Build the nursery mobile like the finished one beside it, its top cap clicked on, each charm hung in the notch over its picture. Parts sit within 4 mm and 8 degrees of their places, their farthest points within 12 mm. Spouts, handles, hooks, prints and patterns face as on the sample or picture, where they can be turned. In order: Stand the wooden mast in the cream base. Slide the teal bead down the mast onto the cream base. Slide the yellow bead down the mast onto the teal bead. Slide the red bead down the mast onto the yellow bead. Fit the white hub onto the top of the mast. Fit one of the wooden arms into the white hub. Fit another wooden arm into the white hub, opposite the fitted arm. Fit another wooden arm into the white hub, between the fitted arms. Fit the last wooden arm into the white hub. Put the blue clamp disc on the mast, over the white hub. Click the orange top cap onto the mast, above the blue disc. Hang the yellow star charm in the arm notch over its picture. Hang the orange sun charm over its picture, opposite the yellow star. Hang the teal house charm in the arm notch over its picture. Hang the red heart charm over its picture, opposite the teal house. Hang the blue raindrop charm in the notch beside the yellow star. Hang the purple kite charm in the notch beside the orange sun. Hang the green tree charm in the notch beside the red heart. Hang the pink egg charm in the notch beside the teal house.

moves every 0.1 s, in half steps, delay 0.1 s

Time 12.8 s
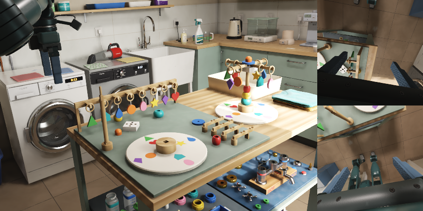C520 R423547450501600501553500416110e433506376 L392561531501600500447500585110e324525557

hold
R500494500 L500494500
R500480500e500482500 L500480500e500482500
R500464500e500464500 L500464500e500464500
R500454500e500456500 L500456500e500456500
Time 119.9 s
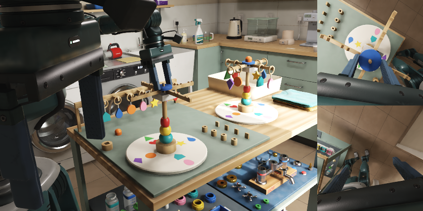C520 R478535311501600500477500403110e423504264 L502566477518597486437500422055e430520527

hold
L500500500
hold
hold
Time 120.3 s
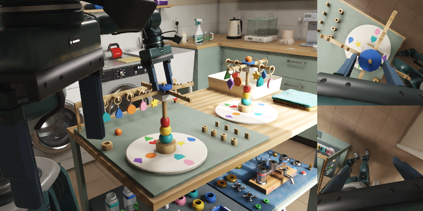C520 R478535311501600500477500403110e423504264 L501566477518597486437500422065e430520527

L496478504500500500496e501508499
L492456508
L487450513
L483456523
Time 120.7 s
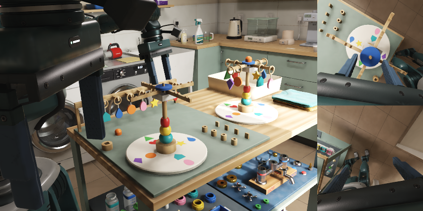C520 R478535311501600500477500403110e423504264 L500559479518597486437501422061e429522527

L473474544501500501500
L459494566504500504500
L443518582504500507500e417508482
L434540586506500508500e407514475
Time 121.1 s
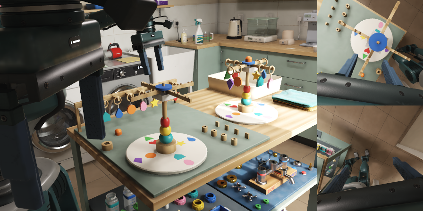C520 R478535311501600500477500403110e423504264 L491557492515598488437500422061e415522524

L429556582506500508500
L428566575508500508500
L426574565508500508500
L426580557507500510500e434504462
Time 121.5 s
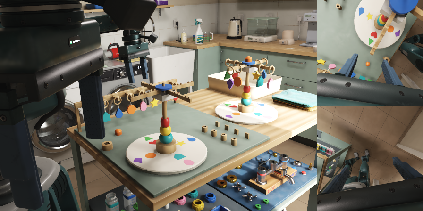C520 R478535311501600500477500403110e423504264 L478569507510599493437500422061e400524518

Re500502500 L429588548507500510500e445510462
L434592538507500507500e456498467
L443588528506500506500e473452479
L453584521504500504500e504428496
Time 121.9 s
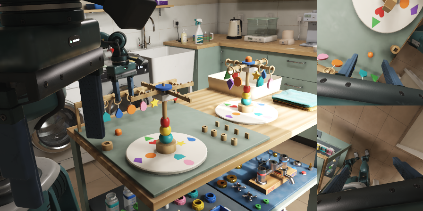C520 R478535311501600500477500403110e423504264 L463589517504600497437500422061e387524510

L462586516504500504500e524436510
L469594511e542454523
L477588508e552468530
L489568503e551484528
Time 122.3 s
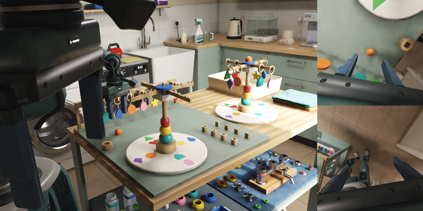C520 R478535311501600500477500403110e423504264 L454611520501600499437500422061e395509513

L497542500e537494520
L500518500e521498510
L500504500501500501500e503500503
Le497502500
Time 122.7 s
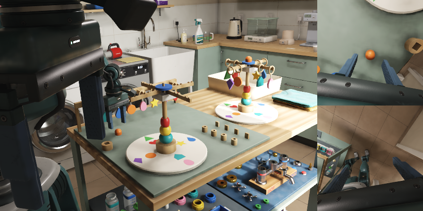C520 R478535311501600500477500403110e423504264 L454616520501600499437500422061e400508516

hold
L500506500500498500483e510494504
L500520500e530494513
L500530500e533498516
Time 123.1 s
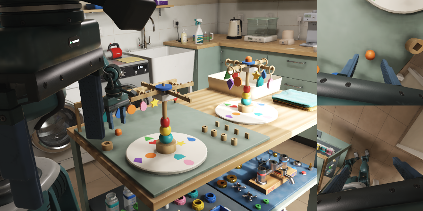C520 R478535311501600500477500403110e423504264 L454618520501600499438500422047e402508517

L500528500
L500524500
L500522500
L500518500
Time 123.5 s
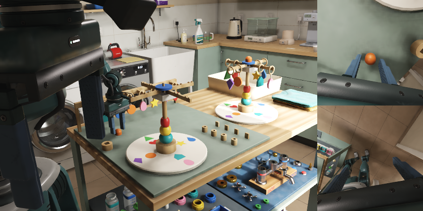C520 R478535311501600500477500403110e423504264 L454624520501600499438500422044e406509519

hold
hold
hold
hold
L500500500500500500460
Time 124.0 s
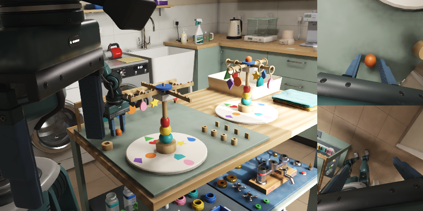C520 R478535311501600500477500403110e423504264 L454625520501600499438500422044e407511520

L500500500500500500460
L500500500500500500460
hold
hold
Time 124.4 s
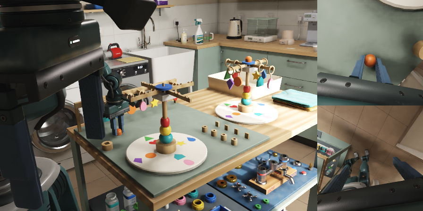C520 R478535311501600500477500403110e423504264 L454625520501600499438500422027e407511520

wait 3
L500476500
L500450500
L501430499e463462475
L506418500
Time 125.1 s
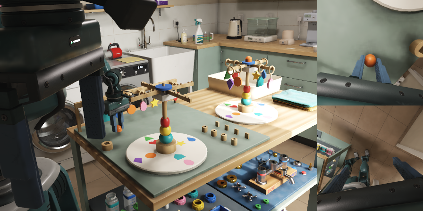C520 R478535311501600500477500403110e423504264 L454620520501600499438500422027e405507518

L516400504
L528386506500500500500e473456467
L544380499e480466475
L554382491e497472486
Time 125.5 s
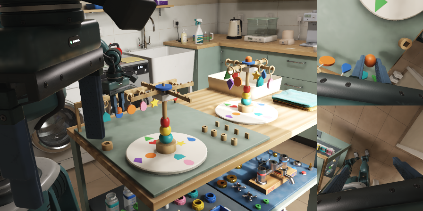C520 R478535311501600500477500403110e423504264 L458595521501600500438501422027e397496510

L562390480e514478497
L571398466e524484507
L575404450
L575412439
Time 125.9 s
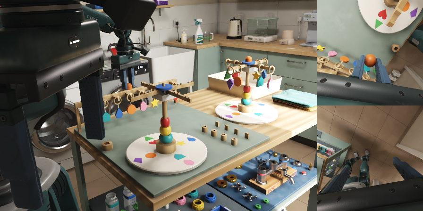C520 R478535311501600500477500403110e423504264 L472571515501600500438501422027e402491511

L574422426
L572430417
L571440407
L566454402
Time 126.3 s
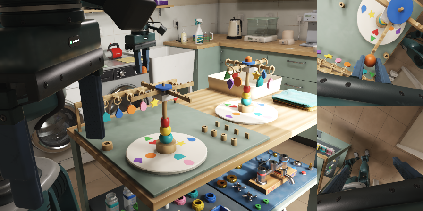C520 R478535311501600500477500403110e423504264 L485556501501600501438501422027e412489515

L557476409
L545498424
L528518449499500499500
L513530473
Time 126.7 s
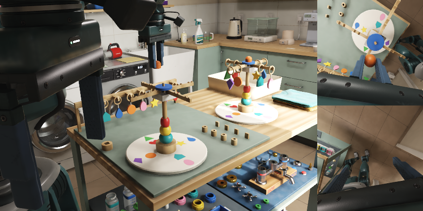C520 R478535311501600500477500403110e423504264 L498551481501600501438501422027e435491519

L506522489
hold
hold
L500500500
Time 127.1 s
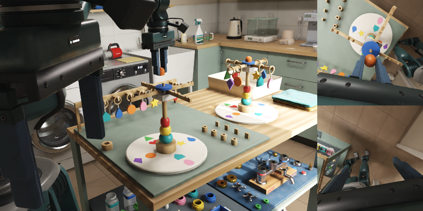C520 R478535311501600500477500403110e423504264 L499554479501600500438501422027e436492520

L500502500
L503506497
L507510496
L508514494
L508516494499500501500
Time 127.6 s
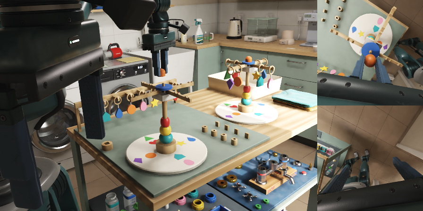C520 R478535311501600500477500403110e423504264 L500556478501600500438501422027e438493520

L506516494
L503514497
L501512499
L500510500
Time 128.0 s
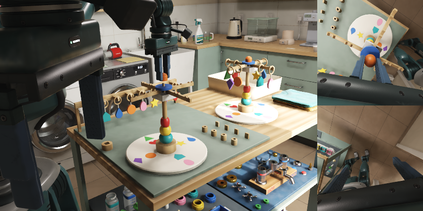C520 R478535311501600500477500403110e423504264 L501559477501600500438500422027e441494521

L500512500
L500514500
L500510500
hold
